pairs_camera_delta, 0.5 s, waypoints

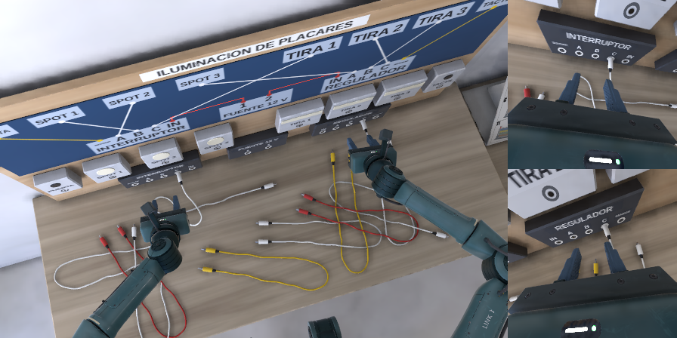R 287 -75 1236, -12 -50 86, 99 -15 5, 44. L -230 89 1187, -16 -49 85, 98 -21 7, 44. Base. Camera 1269, 0 -27 -96

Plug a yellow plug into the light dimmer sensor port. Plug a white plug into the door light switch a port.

R: position x=-54 y=+34 z=+24 rotation rx=-0.6 ry=+2.3 rz=+8.1 | L: position x=-50 y=+52 z=+20 rotation rx=-1.2 ry=+2.4 rz=+7.1
